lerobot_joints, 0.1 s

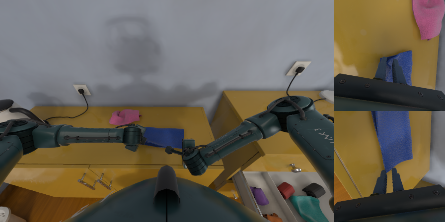R joints 80 25 -126 124 20 -82 32, 395 -91 279, 65 -1 -76, 76 0 65, 14. L joints 67 39 -100 116 32 -82 158, 444 150 282, 49 13 -86, 83 -37 42, 16. Torso joints 428. Base. Head 0 43. Camera 112 0 798, 73 0 -68, 0 -100 0
{"right_j1.pos": 80.4, "right_j2.pos": 24.9, "right_j3.pos": -126.0, "right_j4.pos": 123.7, "right_j5.pos": 19.6, "right_j6.pos": -82.0, "right_j7.pos": 31.6, "right_grip.pos": 13, "left_j1.pos": 67.0, "left_j2.pos": 38.9, "left_j3.pos": -99.7, "left_j4.pos": 115.9, "left_j5.pos": 31.9, "left_j6.pos": -81.8, "left_j7.pos": 157.7, "left_grip.pos": 14, "t1.pos": 427.5, "forward.pos": 0.0, "left.pos": 0.0, "turn_left.pos": 0.0, "pan.pos": -0.1, "tilt.pos": 43.1}

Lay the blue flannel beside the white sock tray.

{"right_j1.pos": 81.4, "right_j2.pos": 25.8, "right_j3.pos": -124.8, "right_j4.pos": 126.2, "right_j5.pos": 21.7, "right_j6.pos": -83.3, "right_j7.pos": 31.9, "right_grip.pos": 13, "left_j1.pos": 66.9, "left_j2.pos": 41.4, "left_j3.pos": -97.6, "left_j4.pos": 118.9, "left_j5.pos": 33.0, "left_j6.pos": -82.9, "left_j7.pos": 155.3, "left_grip.pos": 14, "t1.pos": 428.7, "forward.pos": 0.1, "left.pos": 0.1, "turn_left.pos": 0.0, "pan.pos": 0.0, "tilt.pos": 43.1}
